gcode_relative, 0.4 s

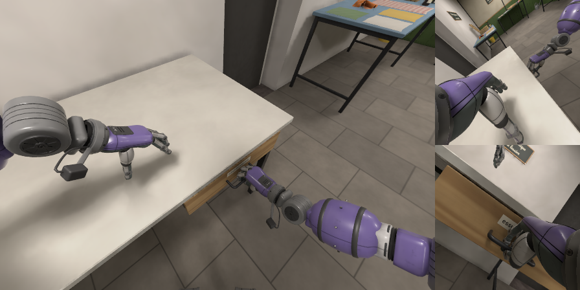R 471 -93 685, 47 40 -79, 60 51 62, 0, tips 14 41 120, 24 48 120, 4 48 121, -12 47 119. L 408 180 903, 0 0 -100, -70 72 0, 96, tips 15 11 123, 21 -104 125, 4 -104 125, -13 -105 122. Base. Head 0 52. Camera 170 -1 1279, 62 0 -79, 0 -100 0

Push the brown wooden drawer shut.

T1 G91 G1 X2.4 Y2.9 Z0.6
T1 M100 (thumb) -0.4 -1.7 1.0
T1 M100 (index) 0.6 0.2 1.2
T1 M100 (middle) -1.0 1.3 0.8
T1 M100 (ring) -0.1 0.2 0.0
